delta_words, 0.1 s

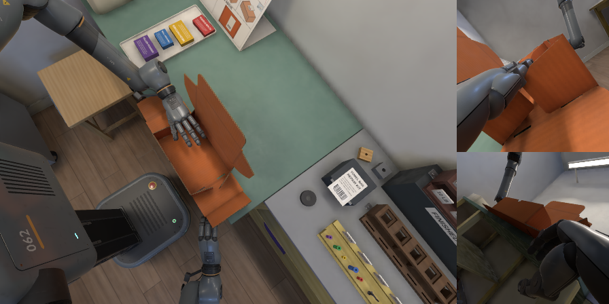R -25 876 -58, 7 56 83, -12 -82 56, 43, tips 16 17 124, 26 77 125, 6 77 125, -15 77 121. L -117 809 269, 25 88 -40, -51 47 72, 28, tips 59 -103 74, 33 -142 96, 6 -153 102, -22 -145 96. Base. Camera 1595, 5 97 23, 100 -6 0

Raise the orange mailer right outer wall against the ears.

R left 1 up 6 away 2 tipnear 1 ccw 2 open 3t501498500i500502500m500502500r500502500 L left 4 down 11 away 2 tipnear 1 tipleft 1 open 1t504501500i500500500m500501501r501501501 B500500500
